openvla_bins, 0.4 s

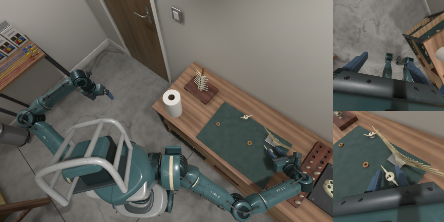R 584 216 876, -2 -44 90, 98 -21 -8, 37. L -374 -76 934, 14 36 92, 99 -2 -15, 110. Base. Camera 1032, -14 -36 -92

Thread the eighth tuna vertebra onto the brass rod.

130 137 145 128 128 128 85 128 128 128 128 128 128 255 128 128 128
